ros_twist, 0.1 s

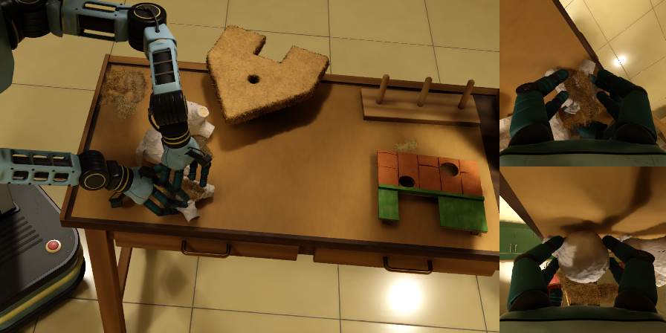R 558 280 37, 38 72 -59, -89 46 0, 53, tips 19 -34 131, 19 35 131, -19 44 131, -19 -42 131. L 597 290 99, 24 4 -97, 14 -99 0, 39, tips 19 28 131, 19 -27 131, -19 -30 131, -19 30 131. Camera 1375 -338 1342, -45 47 -76, 67 74 7

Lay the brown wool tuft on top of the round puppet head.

right_twist: {linear: {x: 0.000, y: 0.000, z: 0.000}, angular: {x: 0.00, y: 0.00, z: 0.00}}
right_gripper: {position: 0.038}
right_thumb: {thumb_x: 0.000, thumb_y: 0.000, thumb_z: 0.000}
right_index: {index_x: 0.010, index_y: 0.000, index_z: 0.003}
right_middle: {middle_x: 0.000, middle_y: 0.000, middle_z: 0.000}
right_ring: {ring_x: 0.000, ring_y: 0.000, ring_z: 0.000}
left_twist: {linear: {x: 0.000, y: 0.000, z: 0.000}, angular: {x: 0.00, y: 0.00, z: 0.00}}
left_gripper: {position: 0.046}
left_thumb: {thumb_x: 0.000, thumb_y: 0.041, thumb_z: 0.000}
left_index: {index_x: 0.000, index_y: -0.039, index_z: 0.002}
left_middle: {middle_x: 0.000, middle_y: -0.031, middle_z: -0.001}
left_ring: {ring_x: 0.000, ring_y: 0.030, ring_z: 0.001}
